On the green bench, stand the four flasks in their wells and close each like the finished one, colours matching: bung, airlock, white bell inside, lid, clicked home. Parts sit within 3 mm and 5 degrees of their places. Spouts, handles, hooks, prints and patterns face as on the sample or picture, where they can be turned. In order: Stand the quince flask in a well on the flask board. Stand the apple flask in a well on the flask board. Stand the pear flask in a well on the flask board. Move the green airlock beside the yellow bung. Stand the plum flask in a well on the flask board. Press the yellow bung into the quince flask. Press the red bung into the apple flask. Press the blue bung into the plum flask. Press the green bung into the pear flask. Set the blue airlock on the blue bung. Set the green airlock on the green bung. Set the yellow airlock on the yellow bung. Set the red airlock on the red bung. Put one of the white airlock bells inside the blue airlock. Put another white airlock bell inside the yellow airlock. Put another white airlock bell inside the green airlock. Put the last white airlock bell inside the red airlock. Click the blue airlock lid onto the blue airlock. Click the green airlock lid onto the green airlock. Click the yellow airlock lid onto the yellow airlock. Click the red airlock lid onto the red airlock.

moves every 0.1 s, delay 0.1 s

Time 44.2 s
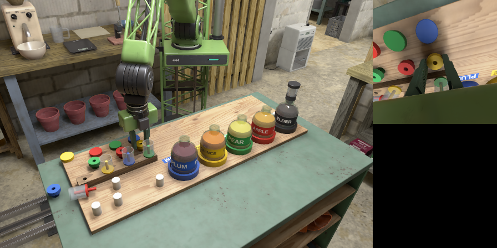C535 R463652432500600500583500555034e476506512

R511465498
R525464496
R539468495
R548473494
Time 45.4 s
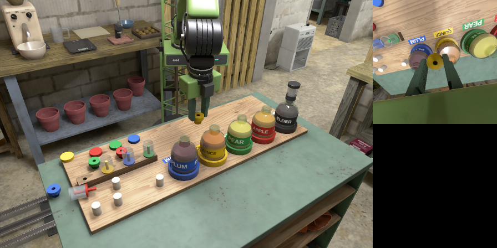C535 R512619427499600500583500555034e506492523

R519509497
R508509499
hold
R500500500
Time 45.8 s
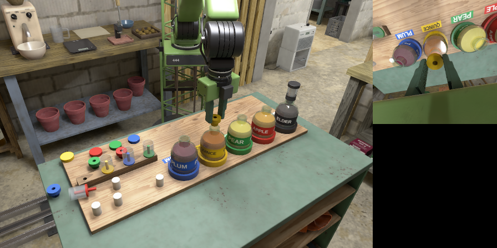C535 R522620426499600500583500555034e511494522

hold
hold
hold
R500501500
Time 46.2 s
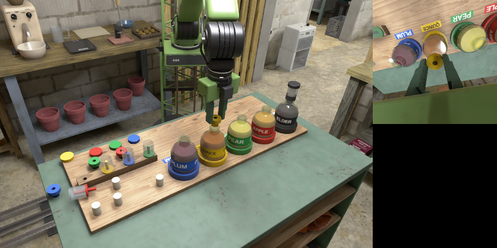C535 R522620426500600500583500555034e511494522

R500504500
R500507500
R500509500
R499511501
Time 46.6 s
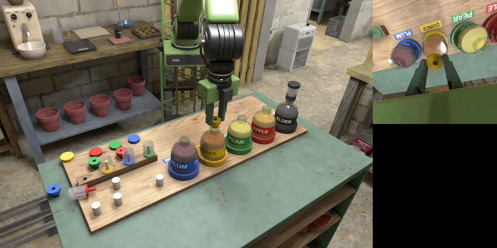C535 R522622426500600500583500555034e511494521

R499511501
R500510501
R500509500
hold
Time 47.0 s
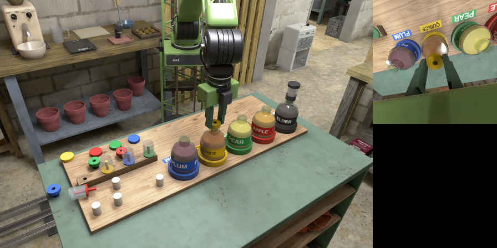C535 R522625426500600500583500555034e511495520

hold
R499511500
R499516500
R499520500
R500523500
hold
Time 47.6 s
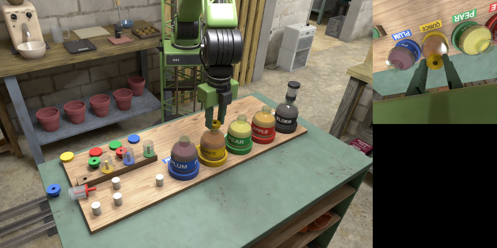C535 R522625426500600499583500555034e511496520

R499519500
hold
hold
R500508500
R500501500
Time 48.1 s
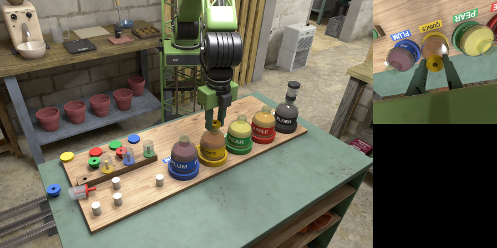C535 R522627426500600499583500555033e512496519

R499497500
R499494500
hold
hold
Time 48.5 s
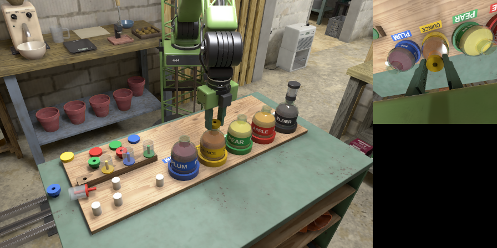C535 R521626426500600500583500555034e511496520

hold
R501499500
hold
R501502499
R500504499500500500515
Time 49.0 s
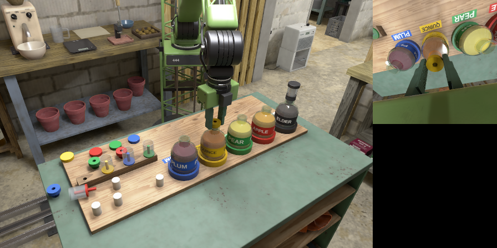C535 R522626426500600500583500555034e512496519

R500503500
hold
hold
hold
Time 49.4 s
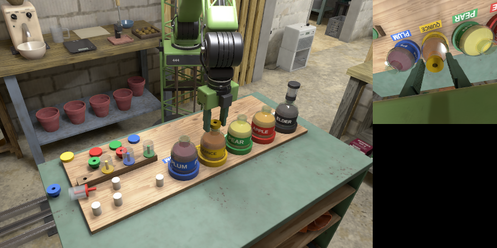C535 R522627426500600500583500555049e512496519

hold
R500496500
R500492500
R500489500
R500489500
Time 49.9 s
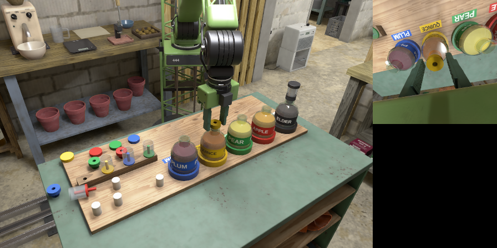C535 R522625426500600500583500555049e512496520

R500492500
R500495500500500500464
R501500500
R500503500
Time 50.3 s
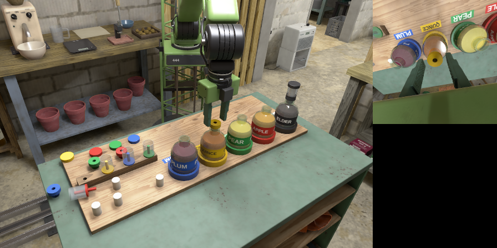C535 R522621426500600500583500555045e511494521

R500506500
R500507500
R500506500
R500504500
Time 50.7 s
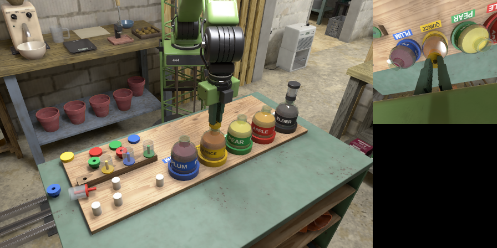C535 R522623425500600500583500555013e512495520

R500506500
R500507500
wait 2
R500509500
R500511500
R500515500
R500519500
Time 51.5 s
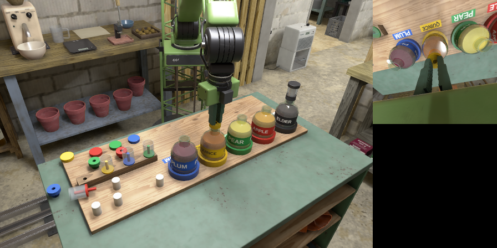C535 R522624425500600500583500555013e512495520

R500519500
R500517500
R500508501
R500502501
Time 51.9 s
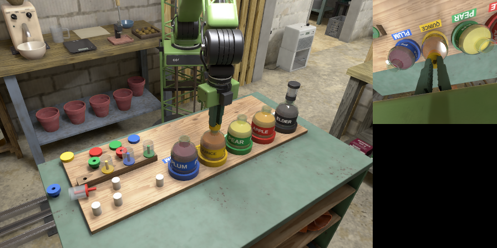C535 R522625425500600500583500555011e512496520

R500499500
R500498500
hold
hold
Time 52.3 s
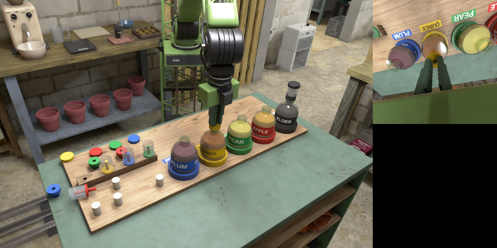C535 R522624425500600500583500555013e512496520

hold
R500501500
R500502500
hold
hold
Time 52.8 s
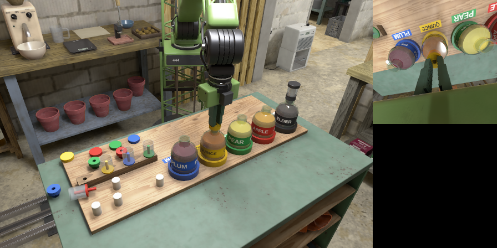C535 R522625425500600500583500555013e512496520

hold
R499490500
R496481500
R485480500
R473488499500500500538
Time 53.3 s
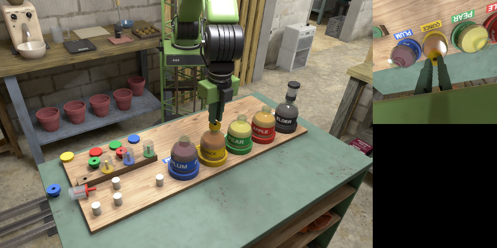C535 R521621426500600500583500555013e511494521

R461500499
R453509499
R449516499
R449517499
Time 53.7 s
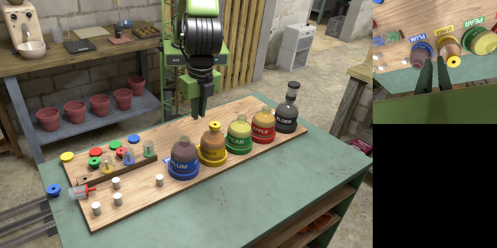C535 R506619425500600500583500555013e502493522

R449516499
R449516499
R449516499
R449516499
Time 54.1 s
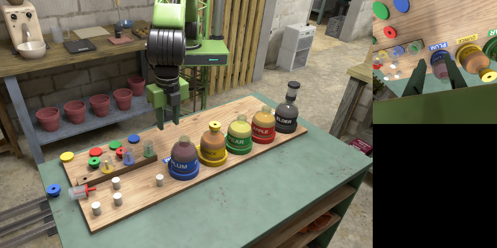C535 R484626424500600500583500555048e490497519

R449517499
R450517499
R453519499
R458523499
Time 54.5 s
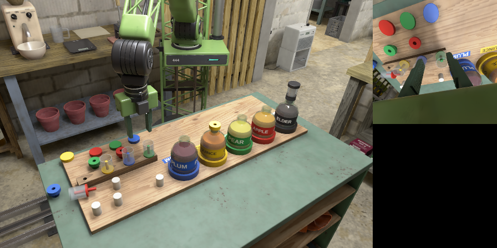C535 R463633424500600500583500555051e477502515

R471523499
R485520500
R495512500
hold
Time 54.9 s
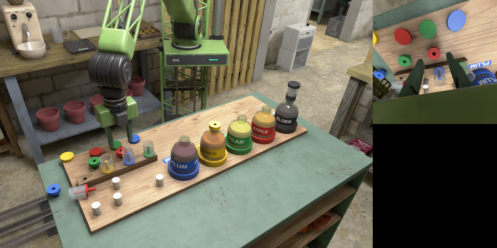C535 R450643423500600500583500555051e469508512

hold
R500500500
R500502500
R500510500
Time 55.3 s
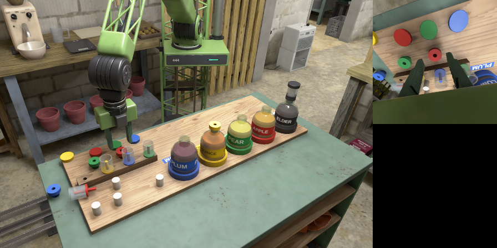C535 R449644423500600500583500555051e468508512

R501518500
R501520500
R500515500500500500491
R500509500
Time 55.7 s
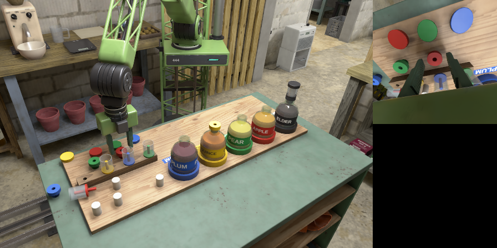C535 R449650423500600500583500555051e468512509

R500505500
R500502500
hold
R500500500500500500460
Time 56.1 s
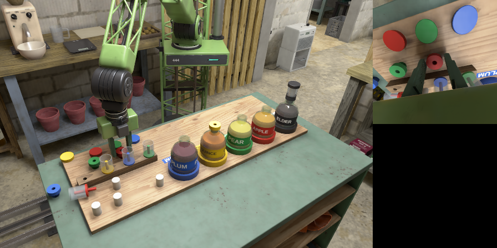C535 R449653423500600500583500555042e468513508

R500500500500500500460
R500500500500500500465
hold
hold
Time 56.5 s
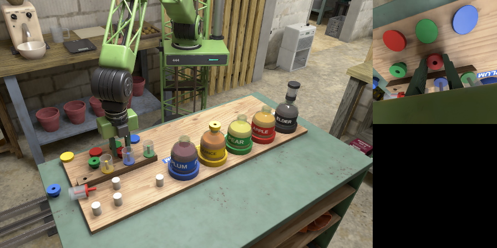C535 R449653423500600500583500555034e468513508

hold
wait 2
R500493500
R501485501
R504477503
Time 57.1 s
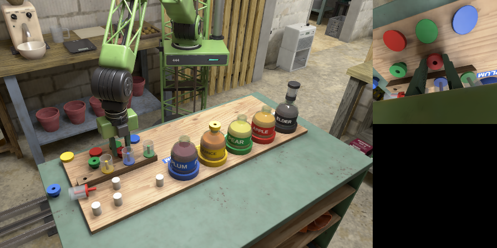C535 R449652423500600500583500555034e468513509

R511475505
R525477512
R539479519
R547481523
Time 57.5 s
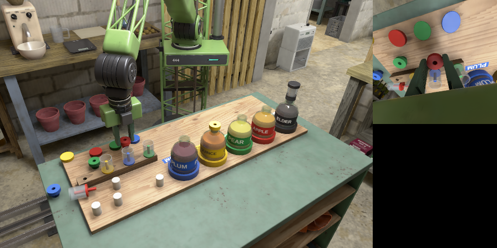C535 R455642426500600500583500555034e472505514

R548482524
R548483524
R549482523
R549483522
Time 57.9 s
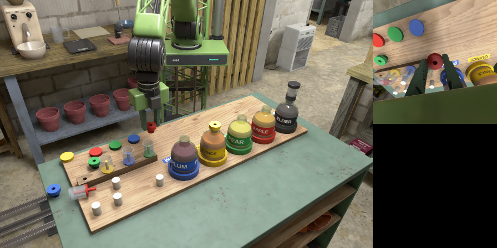C535 R475634436499600500583501555034e484493522

R550485520
R552486519
R553487517
R553488515
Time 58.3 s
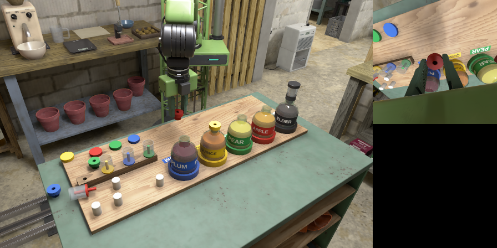C535 R496628445499600500583501555034e497485530

R554489512501500499500
R555491510
R555493508
R556493506
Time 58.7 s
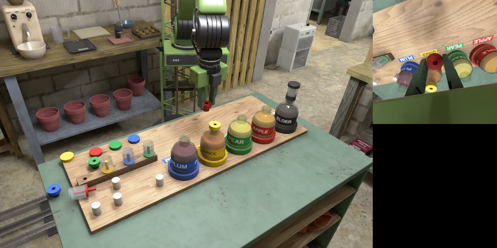C535 R519623451500600501583500555034e510481535

R556493505500500500500
R556494505
R556495505
R556495504
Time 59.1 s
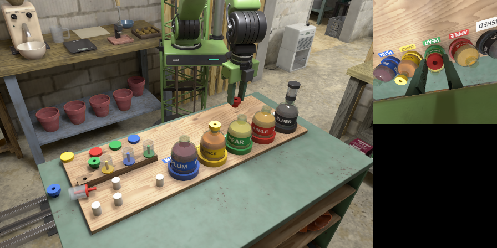C535 R543620454499600501583500555034e523480538

R553496503
R540501503
R526506502
R512506501
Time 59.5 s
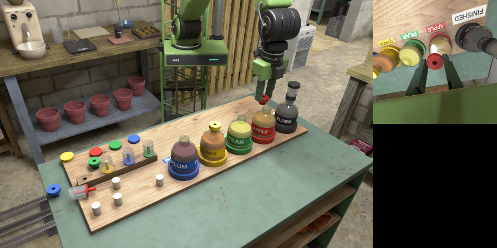C535 R565619456499600501583500555034e535482540

hold
hold
hold
R500502500
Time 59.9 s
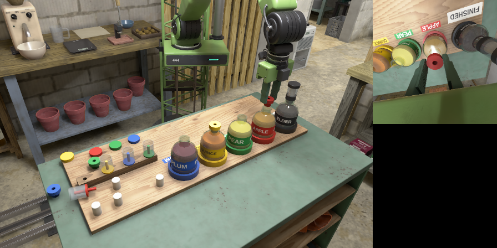C535 R568620456500600501583500555034e537483539

R500504500
R501507499
R500508499
R500510500
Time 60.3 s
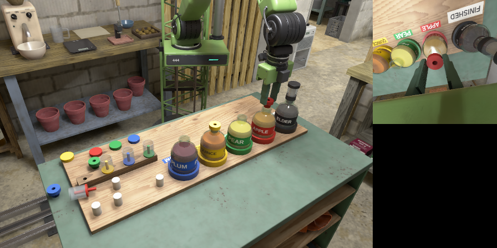C535 R568622456500600501583500555034e538484538

R500512500
R500510500
R500509500
hold
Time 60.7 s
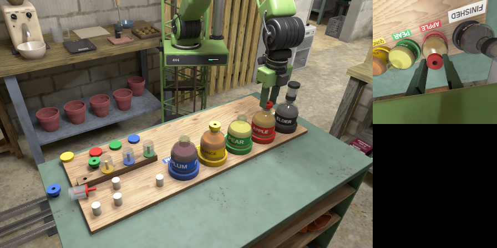C535 R568625456500600501583500555034e538485537

hold
R500503500
R500500500501500500515
hold
hold
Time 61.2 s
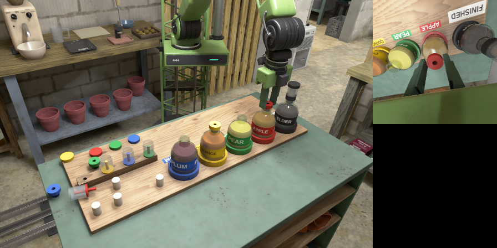C535 R568625456500600501583500555042e538485537

hold
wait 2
R500497500
R500494500
R500492500
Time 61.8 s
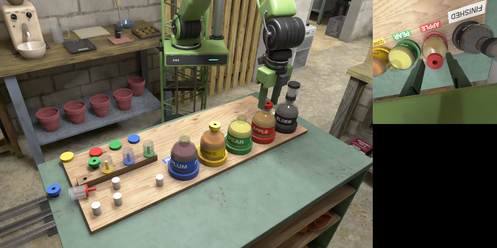C535 R568624456500600501583500555049e538485537

R500493500
R500495500
R500497500499500500464
R500500500
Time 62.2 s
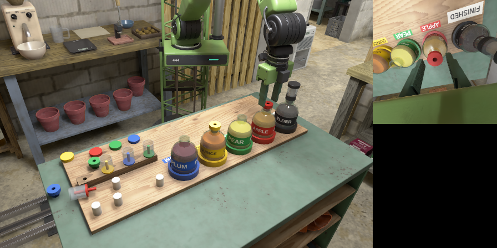C535 R568621456500600501583500555048e537484538

R500503500
R500506500
R500507500
R500508500
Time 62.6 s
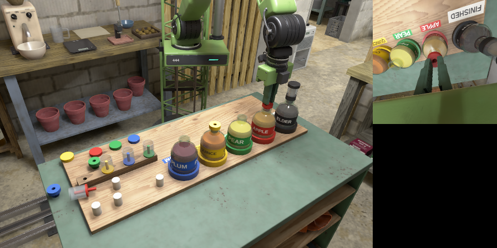C535 R568623456500600500583500555013e538484538

R500509499
R500511500
R500515500
R500519500
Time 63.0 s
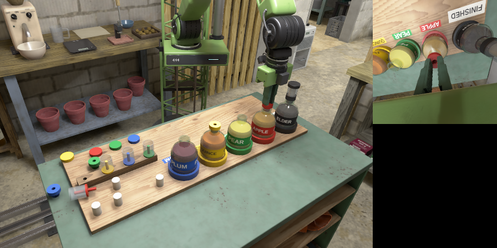C535 R568624456500600500583500555013e538485537

R500523500
R500523500
R500501499
R500501499500500500500
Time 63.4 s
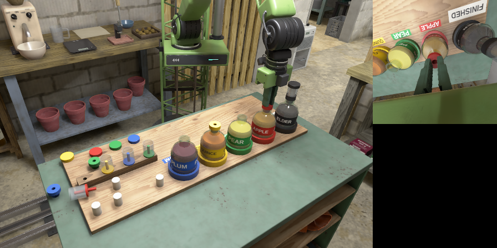C535 R568625456500600500583500555013e538485537

hold
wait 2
R500503501
R500504501
hold
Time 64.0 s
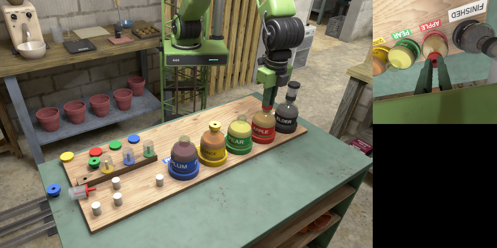C535 R568625456500600500583500555013e538485537

R499504501
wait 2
R499495501500500500538
R497487500
R486485495
R473489489
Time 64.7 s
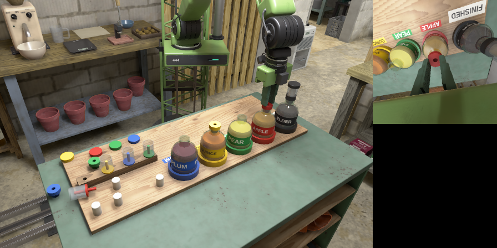C535 R567622456500600500583500555027e537484538

R460496483
R452499481
R449502480
R449501480
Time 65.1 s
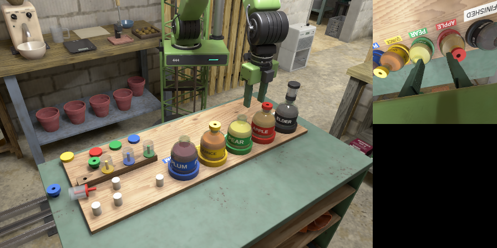C535 R552620449500600500583500555051e528483536

R450501480500499501500
R449501479
R449502480
R449502480
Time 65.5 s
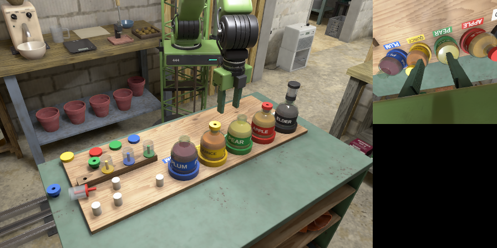C535 R530620440500600500583500556051e516486531

R450502480
R450501479
R449501480
R449503480
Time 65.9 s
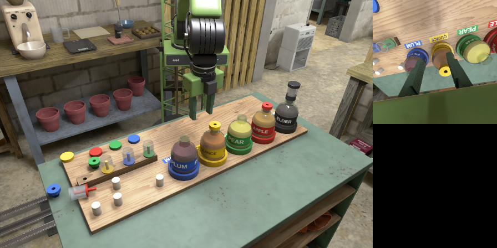C535 R506621430500600500583500556051e501491524

R451506481
R455509482499500501500
R468515487
R483517493
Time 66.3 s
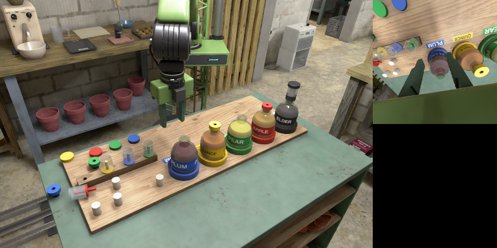C535 R488623423500600500583500556051e492495519

R494511497
hold
hold
hold
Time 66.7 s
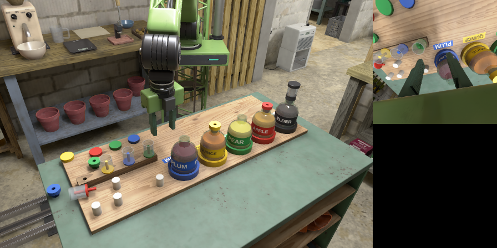C535 R483628421499600499583501556051e490499517

B500499500
B504493499
B511481499
B518466498
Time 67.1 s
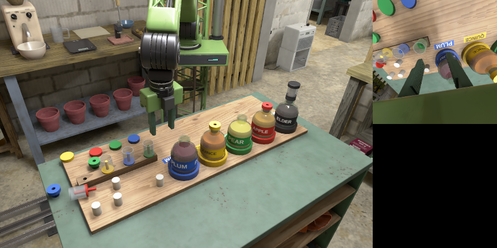C535 R482627420499600499583501556051e489499516

R498501500 B523455497
B527450496
B528450496
B525454497
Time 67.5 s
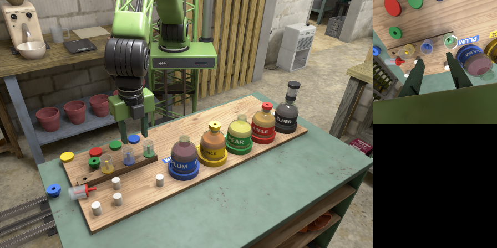C535 R461628408499600499583501555051e471499505

B520462498
B514474498
B507488499
hold
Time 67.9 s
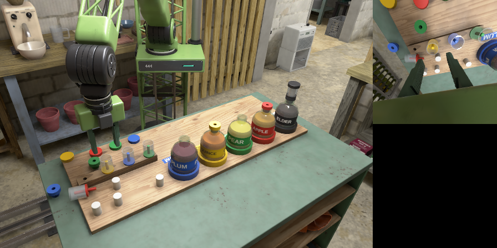C535 R445628399499600499584501555051e454499495

hold
hold
hold
hold
R492499497
